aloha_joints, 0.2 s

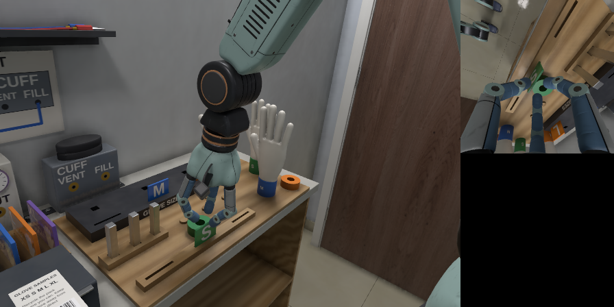R joints 3 11 129 0 24 2, 382 -23 80, 14 -1 -99, 98 -10 14, 24, tips 0 -20 147, 17 10 146, -17 10 146. Torso joints 276. Camera 83 372 424, 50 -77 -40, -82 -57 7
[0.053, 0.196, 2.253, 0.004, 0.413, 0.043, 0.17, 0.000, -0.020, 0.147, 0.017, 0.010, 0.146, -0.017, 0.010, 0.146, 0.276]

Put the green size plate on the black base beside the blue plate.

[0.052, 0.263, 2.196, -0.007, 0.480, 0.062, 0.10, 0.000, -0.015, 0.147, 0.013, 0.008, 0.146, -0.013, 0.008, 0.146, 0.276]
